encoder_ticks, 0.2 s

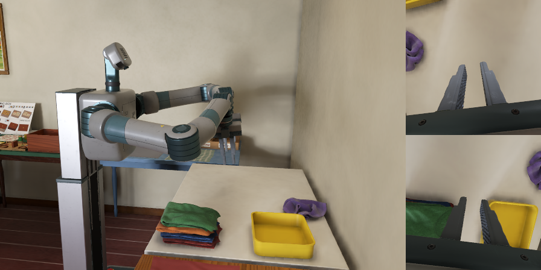R joints 86 33 -72 111 -93 95 -14, 585 -99 1052, 13 16 -98, 99 1 13, 26. L joints 98 36 -88 112 93 -83 -14, 585 106 1050, 14 -16 -98, -99 0 -14, 26. Torso joints 711. Base. Camera 616 -1471 1472, -10 97 -22, 99 11 2
3032,2428,1228,3313,994,3132,1885,26,3167,2457,1043,3319,3104,1107,1888,26,711,0,0,2048

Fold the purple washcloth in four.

3032,2428,1228,3315,994,3132,1887,26,3167,2457,1043,3321,3104,1107,1889,26,711,37,49,2047
